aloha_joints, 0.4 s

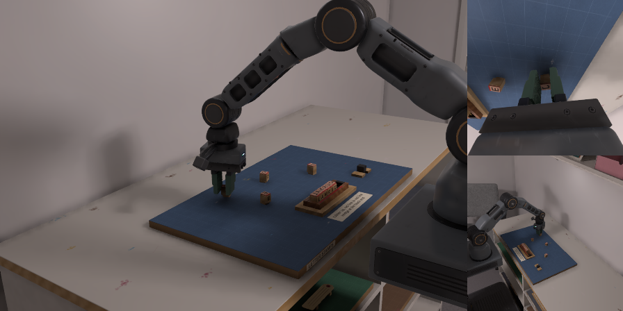R joints -9 48 83 0 48 -101, 589 80 53, 1 0 -100, 94 33 1, 19. Torso joints 493. Base. Camera -130 997 546, 57 -75 -33, -81 -59 -3
[-0.150, 0.845, 1.452, 0.002, 0.838, -1.756, 0.20, 0.493, 0.000, 0.000, 0.000]

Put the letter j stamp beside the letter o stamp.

[-0.136, 0.758, 1.496, 0.001, 0.887, -1.625, 0.00, 0.493, 0.000, 0.000, 0.000]
